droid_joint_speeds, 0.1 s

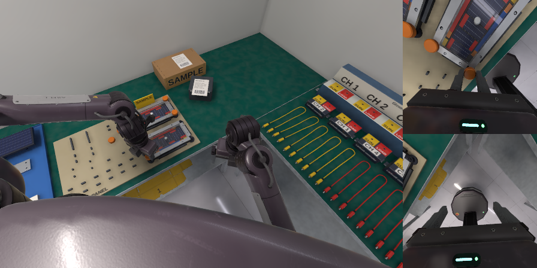R joints 0 0 -32 114 0 -114 32, 374 -33 142, 0 0 -100, 0 -100 0, 110. L joints 75 64 -109 109 -61 -17 -64, 372 293 61, 0 0 -100, -27 -96 0, 29. Torso joints 824. Camera 121 17 720, 51 11 -85, 21 -98 0

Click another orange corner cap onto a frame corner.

[0.00, 0.00, 0.00, 0.00, 0.00, 0.00, 0.00, 0.00, -0.04, -0.09, 0.00, -0.14, 0.00, 0.11, -0.03, 0.79, 0.000]
